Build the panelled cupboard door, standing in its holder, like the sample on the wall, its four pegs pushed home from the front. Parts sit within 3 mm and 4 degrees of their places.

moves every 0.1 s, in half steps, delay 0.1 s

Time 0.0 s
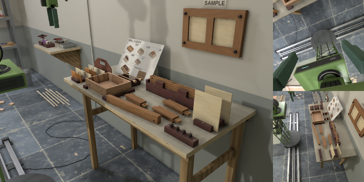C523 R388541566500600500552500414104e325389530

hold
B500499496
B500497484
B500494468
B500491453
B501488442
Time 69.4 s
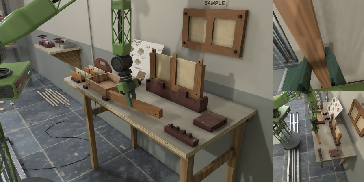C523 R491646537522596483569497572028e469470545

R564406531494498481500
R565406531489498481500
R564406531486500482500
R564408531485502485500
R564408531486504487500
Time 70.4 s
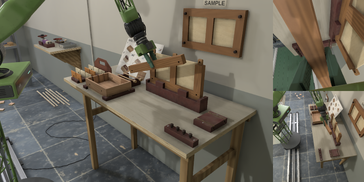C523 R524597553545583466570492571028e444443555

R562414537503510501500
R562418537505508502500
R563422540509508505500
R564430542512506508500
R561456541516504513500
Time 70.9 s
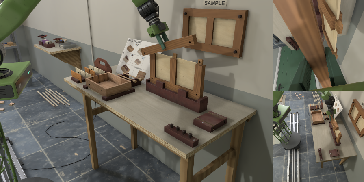C523 R541574563540584464576492564028e440439555

R553492538516502517500
R536536528516500521500
R515564520516500526500
R501560508511500521500
R497542503506498515500
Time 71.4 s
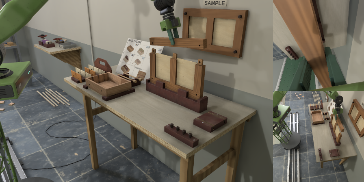C523 R552576572523595476579497562028e450448554

R496520500503498507500
hold
hold
hold
R500502500
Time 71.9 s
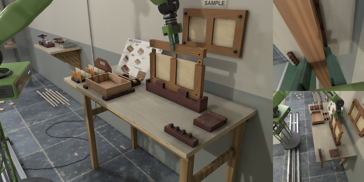C523 R552582572516597480578500562028e453452554

R500506500
R499512498
R497518499
R498524501
R500528500
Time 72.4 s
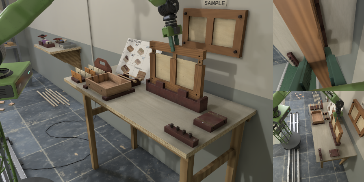C523 R551584572516597480578500562028e454453554

R500530500
R500526500
R500516500
R500510500
hold
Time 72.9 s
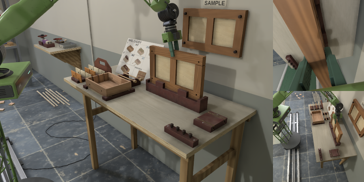C523 R552591572516597480578500562028e457457555

hold
R500504500500500500520
hold
hold
hold
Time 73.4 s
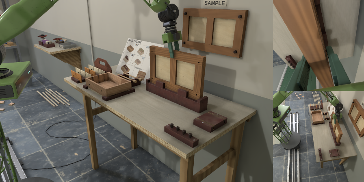C523 R551592572516597480578500562041e457457555

hold
hold
R500490500
R500474500
R499452498500502500500
R498438490499506498500
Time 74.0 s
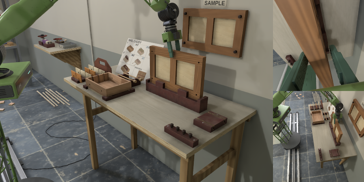C523 R552590572516597480578500562048e456456555

R496440467498512496500
R492452440497520497500
R488474412495526498500
R484494393493530499500
R481510386493532499500
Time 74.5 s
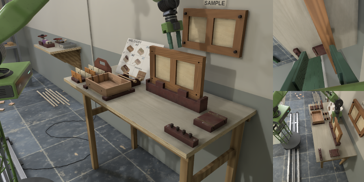C523 R550577560515596476586499551048e451448548

R482520388494532501476
R481532391492532501500
R483544394490532502500
R483554401490530502500
R483560405490530502500
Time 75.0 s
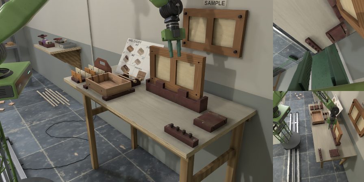C523 R545584530506594466597502523024e455448535

R483570409490530502500
R484576413490528502500
R484578418488526503500
R486580421487526501500
R485584426489526500500
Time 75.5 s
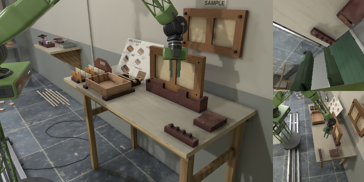C523 R540602506494590457600505496024e466460524

R485586426489526500500
R486586428488524498500
R487588434487522499500
R484588444487520499500
R486588454488518498500
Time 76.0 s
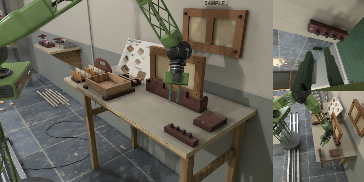C523 R537625487484585450596503473024e478478515

R490568467491514500500
R494544481496510500500
R497520493497504499500
hold
hold
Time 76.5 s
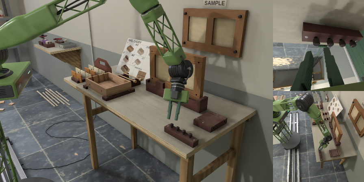C523 R534641479478582447593500462024e485492511

hold
R500506500
R499512498
R498518496
R498520496
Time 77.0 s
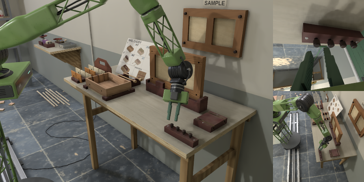C523 R534642479478582447593500462024e486493511

R498520496
R498518494
R498514494
R499508498
R500504500
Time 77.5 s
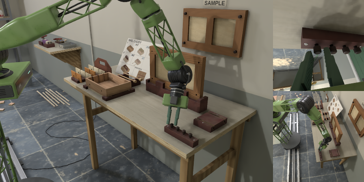C523 R533647477478582447593500462024e487496510

R500500500498500501476
hold
R500500500
hold
hold
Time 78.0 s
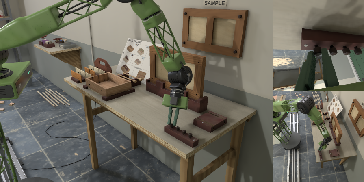C523 R533647477478581446593500462015e487497511

hold
hold
hold
R500494500
R500484500502500499500
R501472502503500497500
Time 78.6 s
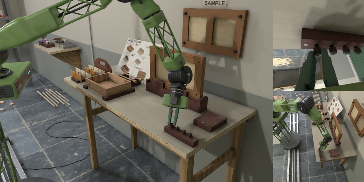C523 R533646477478581446593500462014e487497511

R502466504506500493500
R507466510512500486500
R512468519519502479500
R517478530524502474500
R523486538525500472500
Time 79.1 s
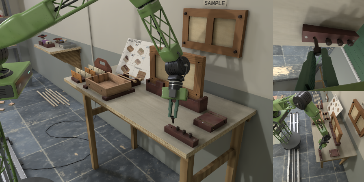C523 R535638480488589455592493461014e482485509

R526494545525500472500
R525498548526500474500
R528498549527500473500
R528498549527502471500
R529500551527502471500
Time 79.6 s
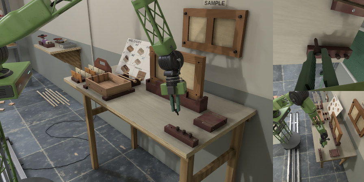C523 R542637493512597477588479457014e477476508

R529500551527502473500
R529498551527502473500
R527498552527502473500
R527500553527502473500
R527498552527502473500
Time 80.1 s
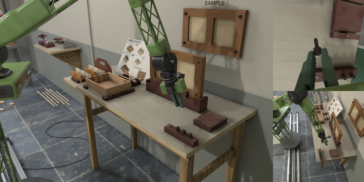C523 R550636506536593500580469449014e476473507

R528496549527504473500
R529496551528504475500
R529496551528504475500
R529496551527502473500
R530494548527502473500
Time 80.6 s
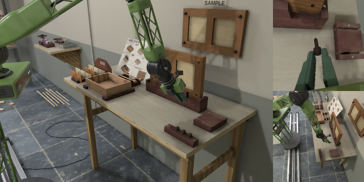C523 R558635520557580520570465438014e478476507

R531494547527504473500
R532492543526504474500
R528494536522502475500
R524494525518502481500
R515496515512502486500
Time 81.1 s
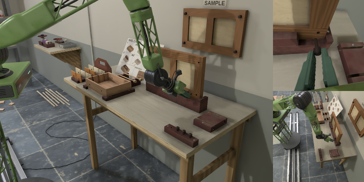C523 R565633531574558534560465428014e482485509

R508498508506500493500
R503500501
hold
hold
R500500500
hold
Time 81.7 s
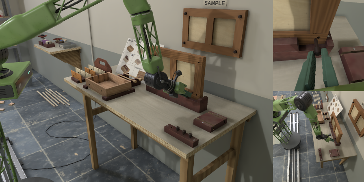C523 R567633532576554536559466427014e484488509

R502502499
R506506498
R509510496500502500500
R513516494
R516516497
R516510502
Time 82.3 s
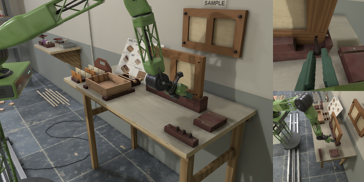C523 R569635531577554535558466426014e485490509

R517504508
R516502513
R520502515
R521500517
R524500520
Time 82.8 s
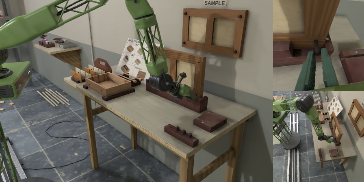C523 R573636533576554535558466426014e486493510

R526500519
R522500516
R517500514
R513500510
hold
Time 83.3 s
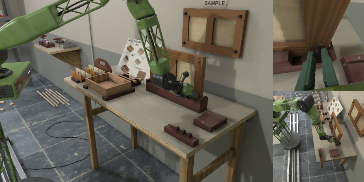C523 R577636536576554535558466426014e486494513

R509500507
R507500506
R503500503
R500500500
R497500499
hold
R498500501500500500500
hold
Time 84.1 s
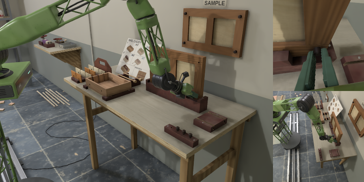C523 R577636536577554535558466426014e486494513

hold
R497500499500500500510
hold
hold
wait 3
R493500494
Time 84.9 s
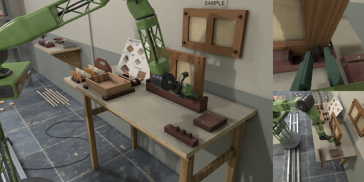C523 R577636536577554535558466426024e486494513

R483500486497500503500
R472502475493500509500
R464504468487500514500
R462506458481500521500
R464506452477502527500
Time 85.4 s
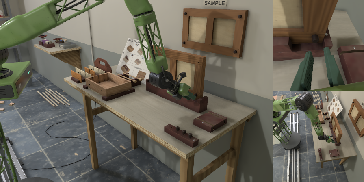C523 R570637530572562531560465428024e485490511

R469504448475502528500
R473504447473502529500
R474504444474502531500
R473502442474502531500
R472502440472502532500
